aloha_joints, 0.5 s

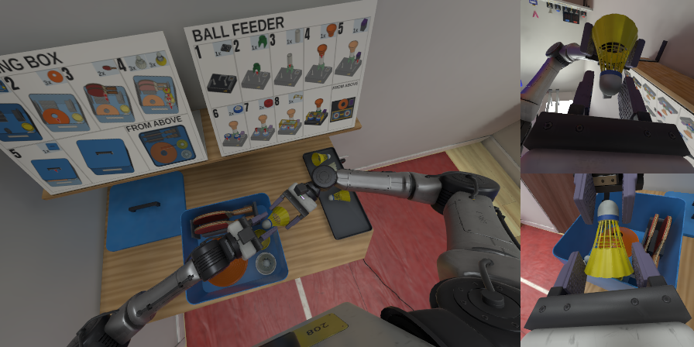R joints 32 57 -69 118 128 -48 84, 299 -121 1059, -30 91 -30, 94 34 8, 63. L joints 20 32 -68 131 31 -28 0, 286 -69 1103, 21 -96 -21, 98 21 1, 36. Torso joints 528. Base. Head -21 67. Camera 215 -21 1654, 37 -14 -92, -35 -94 0
[0.356, 0.554, -1.192, 2.278, 0.540, -0.482, 0.007, 0.39, 0.557, 1.003, -1.207, 2.055, 2.227, -0.837, 1.467, 0.67, 0.528, 0.000, 0.000, 0.000, -0.359, 1.162]

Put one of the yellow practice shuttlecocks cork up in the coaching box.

[0.356, 0.552, -1.192, 2.275, 0.540, -0.482, 0.007, 0.24, 0.557, 1.003, -1.207, 2.055, 2.227, -0.837, 1.467, 0.67, 0.528, 0.000, 0.000, 0.000, -0.359, 1.162]
